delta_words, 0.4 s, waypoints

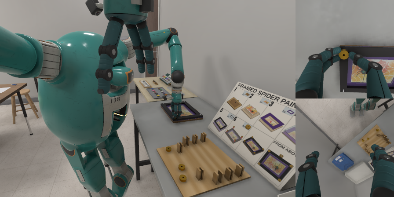R -35 69 302, 0 100 0, 42 0 91, 126, tips 0 -75 146, 12 74 147, -12 74 147. L 161 457 882, -2 100 -2, -20 1 98, 19, tips 0 18 145, 12 -17 146, -12 -19 146. Base. Camera 1264, 0 37 93, 100 1 0

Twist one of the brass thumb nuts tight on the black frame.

R right 0i500500500m500500500 L left 1 up 3 near 1 tipaway 1 ccw 25 open 5t500501500i500497500m500497500 B500500500
